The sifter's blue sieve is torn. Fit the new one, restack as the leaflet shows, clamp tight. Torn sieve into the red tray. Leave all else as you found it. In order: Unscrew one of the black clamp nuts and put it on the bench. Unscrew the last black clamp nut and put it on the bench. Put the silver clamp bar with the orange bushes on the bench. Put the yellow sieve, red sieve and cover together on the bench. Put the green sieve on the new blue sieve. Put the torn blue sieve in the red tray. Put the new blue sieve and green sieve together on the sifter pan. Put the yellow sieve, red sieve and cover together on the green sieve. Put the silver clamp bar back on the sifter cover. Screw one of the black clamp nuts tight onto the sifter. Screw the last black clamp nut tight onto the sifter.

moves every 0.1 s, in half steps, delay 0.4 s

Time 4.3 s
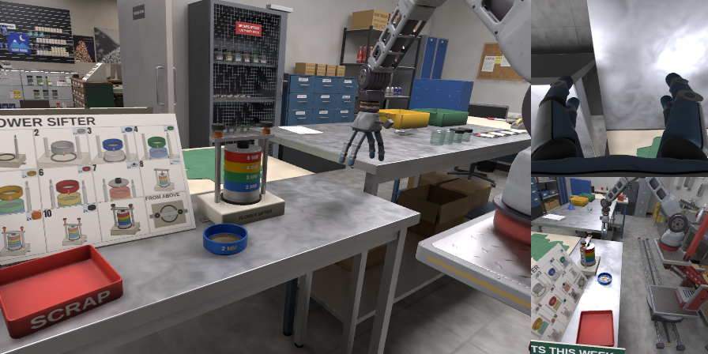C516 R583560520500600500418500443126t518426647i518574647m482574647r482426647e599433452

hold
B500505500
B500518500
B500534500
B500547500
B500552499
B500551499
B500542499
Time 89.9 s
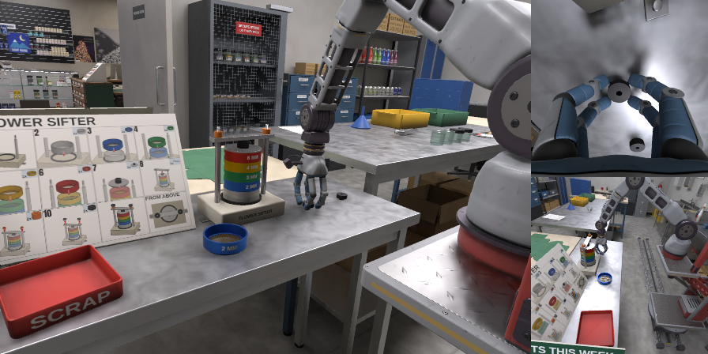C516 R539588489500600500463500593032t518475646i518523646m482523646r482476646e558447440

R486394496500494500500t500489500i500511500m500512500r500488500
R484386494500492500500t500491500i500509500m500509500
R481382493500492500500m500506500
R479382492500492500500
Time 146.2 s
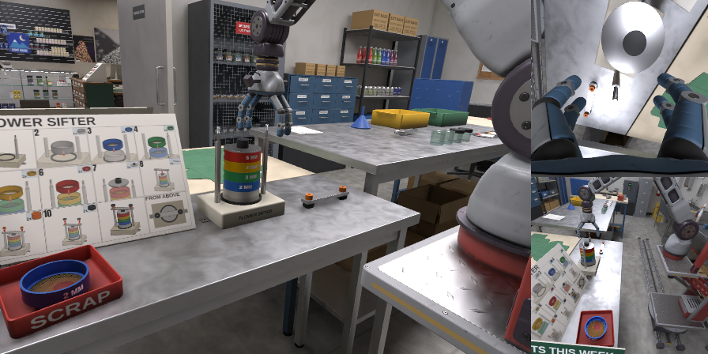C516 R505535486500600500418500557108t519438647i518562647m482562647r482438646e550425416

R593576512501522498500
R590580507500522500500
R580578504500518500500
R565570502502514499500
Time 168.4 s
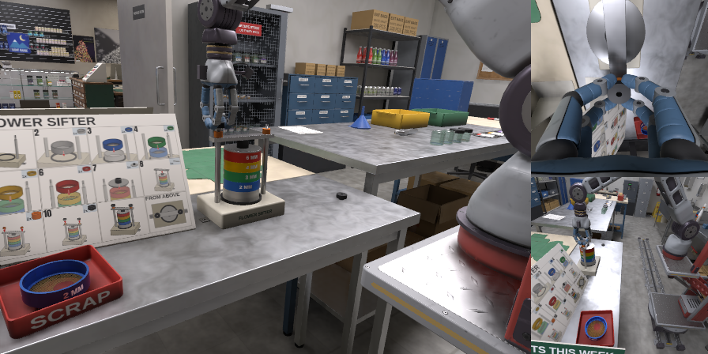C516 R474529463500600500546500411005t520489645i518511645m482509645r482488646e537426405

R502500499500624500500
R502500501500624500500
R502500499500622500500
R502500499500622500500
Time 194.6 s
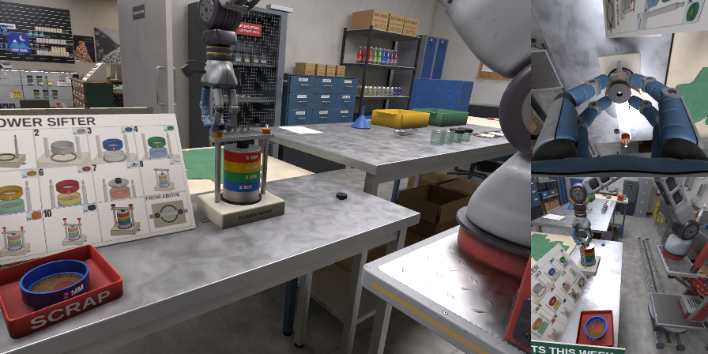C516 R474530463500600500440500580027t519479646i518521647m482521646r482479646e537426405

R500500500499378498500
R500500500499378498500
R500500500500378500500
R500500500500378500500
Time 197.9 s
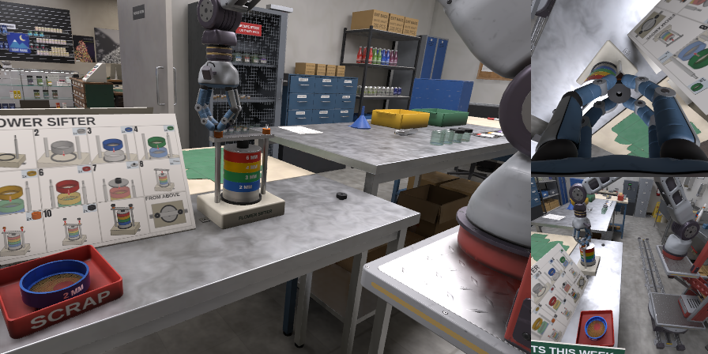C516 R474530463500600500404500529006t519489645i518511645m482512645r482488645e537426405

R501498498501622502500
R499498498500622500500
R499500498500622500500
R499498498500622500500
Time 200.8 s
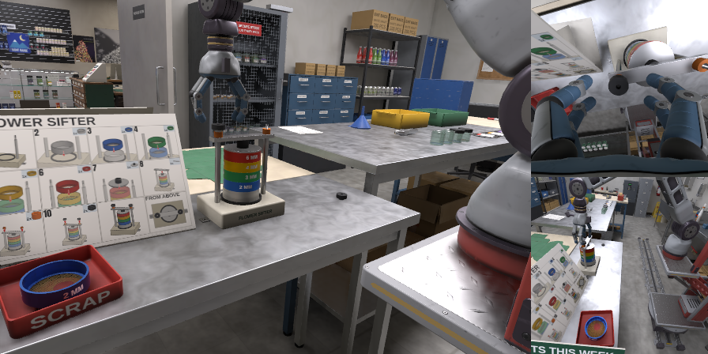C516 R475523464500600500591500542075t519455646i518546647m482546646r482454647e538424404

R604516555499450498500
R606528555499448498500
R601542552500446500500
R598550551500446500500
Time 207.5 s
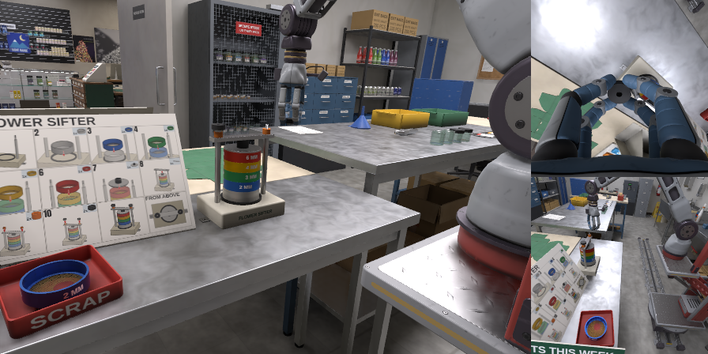C516 R518526490500600500484500401008t519488645i518512645m482512645r482488645e558421416

R490526495500488500500
R498520501
hold
hold
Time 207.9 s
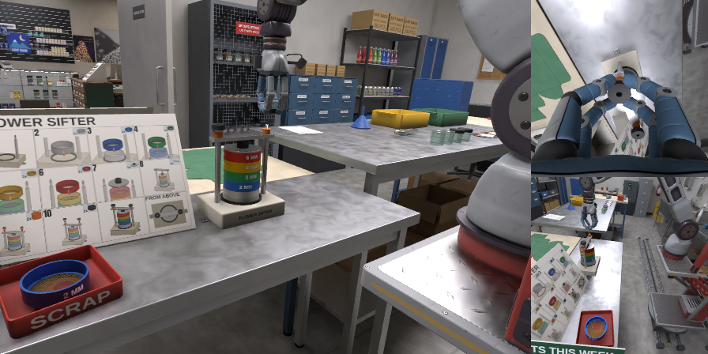C516 R506522485500600500533500406008t519488645i518512645m482512645r482488645e553421412

hold
R500502500
R500506500
R500510500
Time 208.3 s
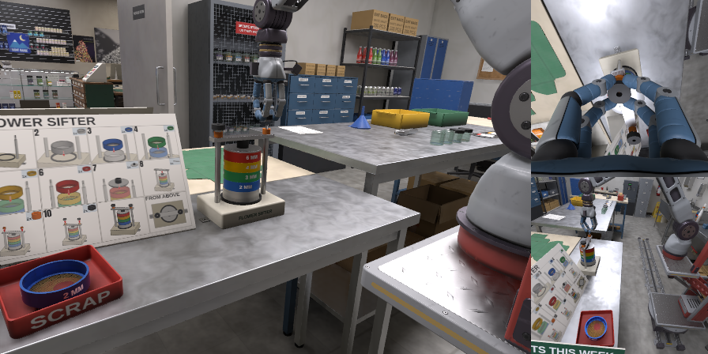C516 R504525484500600500538500408008t519488645i518512645m482512645r482488645e552422413

R500512500
R500512500
R500512500
R500512500
R500512500
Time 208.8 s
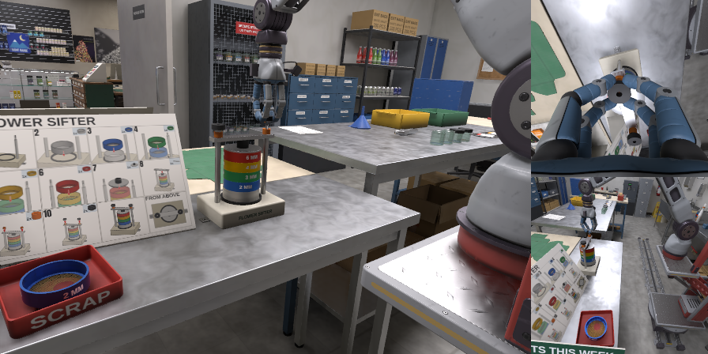C516 R504526484500600500538500408008t519488645i518512645m482512645r482488645e552422414

R500508500
R500500500
hold
hold
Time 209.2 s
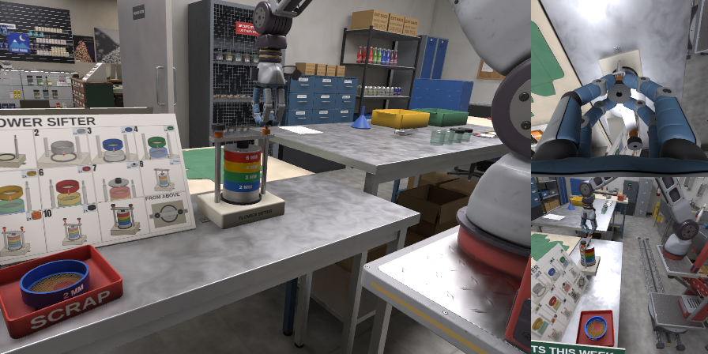C516 R504529484500600500538500408008t519488645i518512645m482512645r482488645e551423414

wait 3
R500500500500550500500
R500500500500600500500
R500500500500620500500
R500500500500620500500
R500500500501622502500
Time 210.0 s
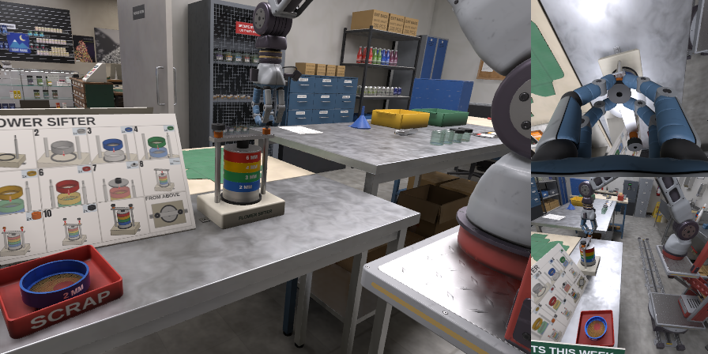C516 R504529484500600500535500406008t519488645i518512645m482512645r482489645e551423414

R500500500501622502500
R500500500500622500500
R500500500498622501500
R500500500500622500500
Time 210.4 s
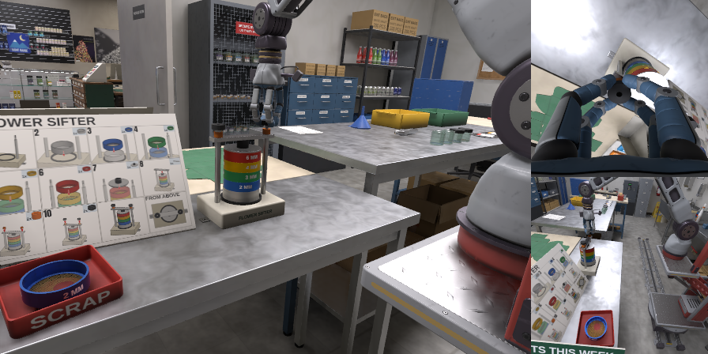C516 R504529484501600500451500413008t519488645i518512645m482511645r482489645e551423414

R499500498500622500500
R499500498500622500500
R500500500501622502500
R500500500500622500500
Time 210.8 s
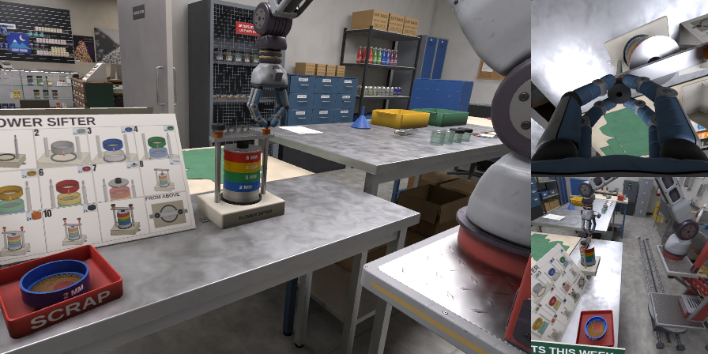C516 R504529485500600500401500484008t519488645i518512645m482512645r482489645e551423415

R499500498500622500500
R499500498500622500500
R499500498501622502500
R500500500500622500500
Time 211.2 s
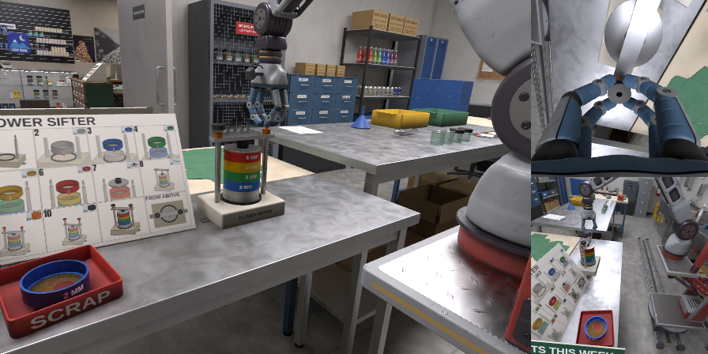C516 R504529485500600500426500567008t519488645i518512645m482512645r482489645e551423415

R500500500500622500500
R500502500500622500500
R499500498500622500500
R499500498500622500500
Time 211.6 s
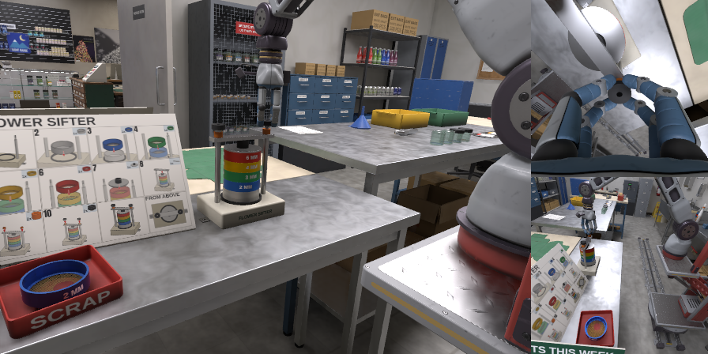C516 R504529484500600500495500600008t519488645i518512645m482512645r482489645e551423414

R500502500500622500500
R500500500500622500500
R500500500500622500500
R500502500500622500500
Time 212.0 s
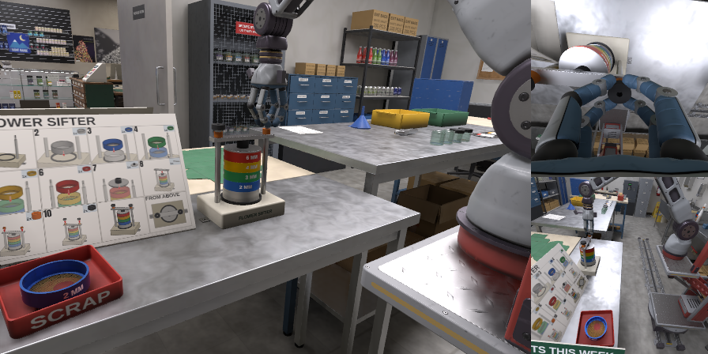C516 R504529484500600500582500557008t519488645i518512645m482512645r482489645e551423415

R500500500500614500500
R500500500500572500500
R500500500500528500500
hold
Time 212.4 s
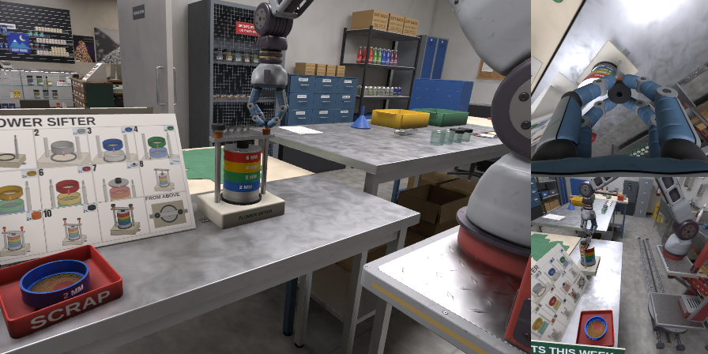C516 R504529484500600500596500472008t519488645i518512645m482512645r482489645e551423414

hold
hold
Rt500504498i500493497m500493497r500507497
Rt500496500i500502500m500502500r500497500
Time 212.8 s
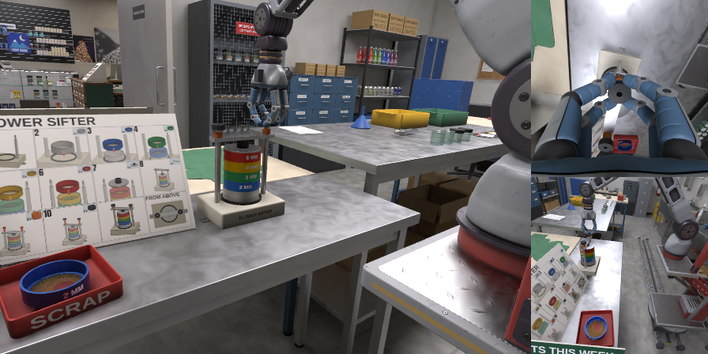C516 R504529484500600500575500434008t519488645i518512645m482512645r482489645e551423414

Rt500492501i500508501m500508501r500491501
Rt499491502i500509502m500509502r500491502
R500502500500490500500t499492502i500509502m500509502r500491502
R500500500500448500500t500497500i500505501m500505501r500496501
R500500500500406500500i500501500m500501500r500499500
R500498500500384500500t500501500
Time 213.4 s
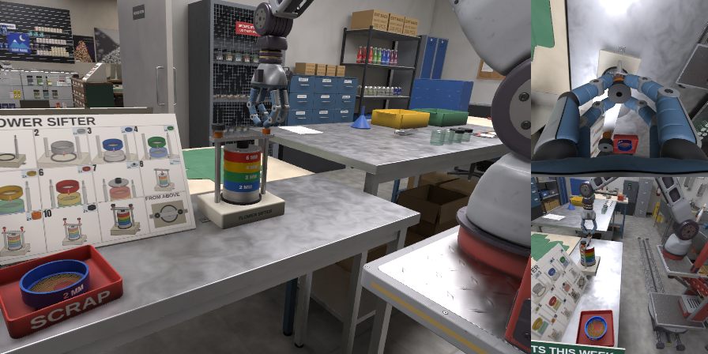C516 R504529484500600500575500434017t519483646i518516645m482516646r482484645e551423414

R500500500500378500500t500501500i500499500
R500500500500378500500
R500500500500378500500
R500498500500378500500
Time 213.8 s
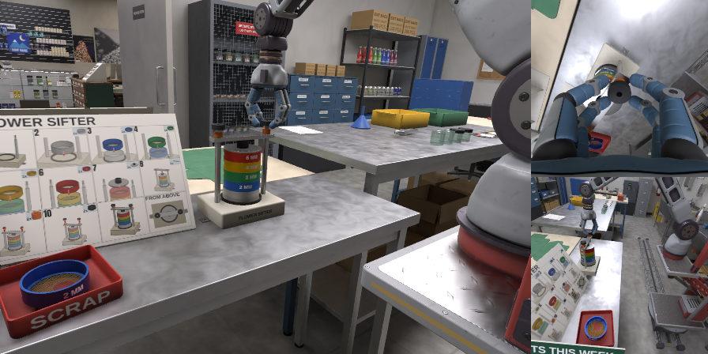C516 R504529484500600500597500475028t519478646i518522647m482522647r482478647e551423414

R500498500500378500500
R500500500500380500500
R500500500500380500500
R500500500500378500500
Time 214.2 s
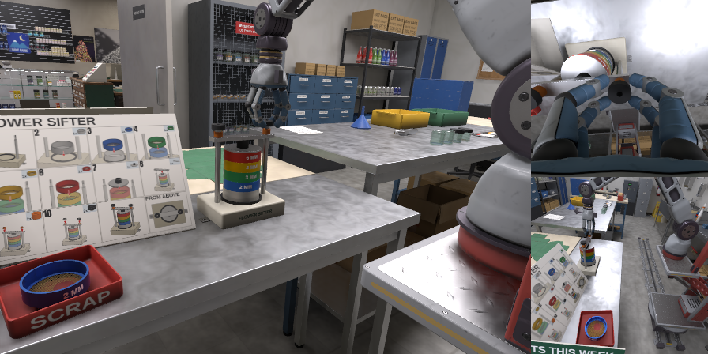C516 R504529484500600500586500551027t519479647i518521647m482521647r482479647e551423414

R500498500500378500500
R500498500500378500500
R500500500500378500500
R500500500500378500500
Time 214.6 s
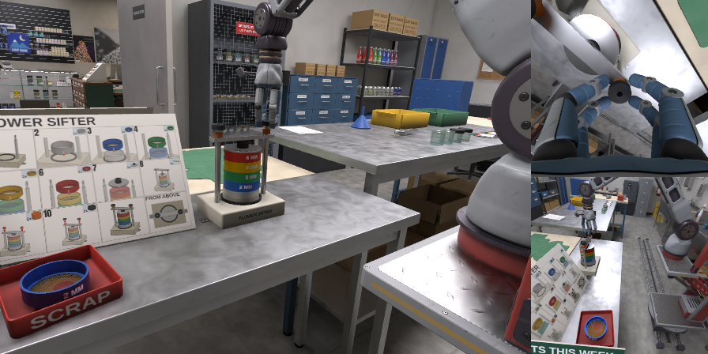C516 R504529484500600500504500600027t519479647i518521647m482521647r482479647e551423414

R500500500500378500500
R500498500500378500500
R500500500500378500500
R500500500500380500500
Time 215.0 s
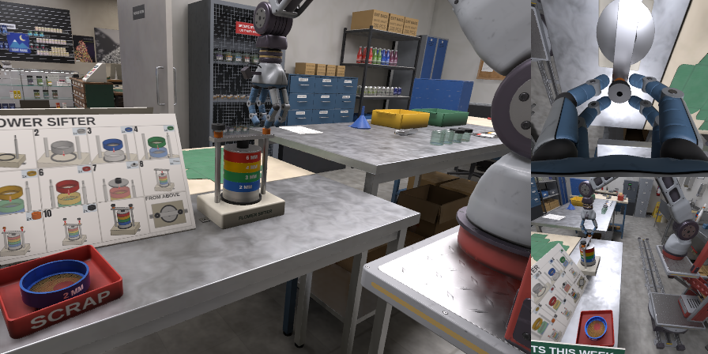C516 R504529484500600500424500565027t519479647i518521647m482521647r482479647e551423414

R500500500500380500500
R500498500500378500500
R500498500500378500500
R500500500500378500500
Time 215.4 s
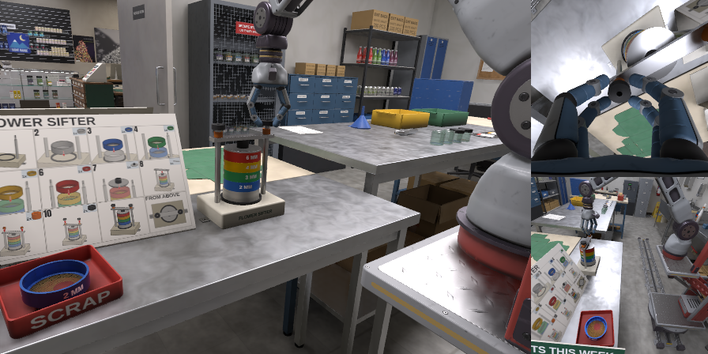C516 R504529484500600500402500481027t519479647i518521647m482521647r482479647e551423414

R500500500502378499500
R500500500502378499500
R500498500500386500500
R500500500500428500500
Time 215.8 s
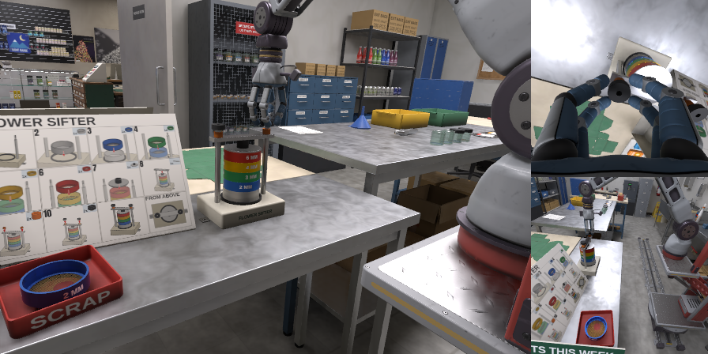C516 R504529484500600500453500412027t519479647i518521647m482521647r482479647e551423414

R500500500500474500500
hold
hold
Rt500502500i500498500m500498500r500502500
